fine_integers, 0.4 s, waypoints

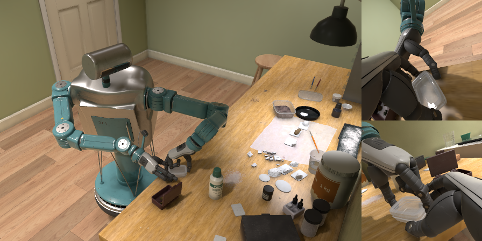R 530 363 16, -19 86 -47, 94 29 15, 59, tips 16 19 125, 22 108 123, 4 78 126. L 528 386 25, 3 0 -100, -19 98 0, 47, tips 15 -5 124, 14 -89 125, 6 -44 66. Camera 1485 517 901, -83 -10 -55, -13 99 1
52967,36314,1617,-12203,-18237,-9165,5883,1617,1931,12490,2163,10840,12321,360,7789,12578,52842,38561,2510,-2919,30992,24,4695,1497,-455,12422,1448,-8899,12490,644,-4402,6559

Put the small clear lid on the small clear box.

52990,36323,1446,-12242,-18217,-9109,5708,1612,2102,12477,2158,10920,12304,308,7715,12605,52857,38565,1838,-2910,30922,128,3210,1497,-1009,12422,1512,-8344,12550,644,-4411,6729
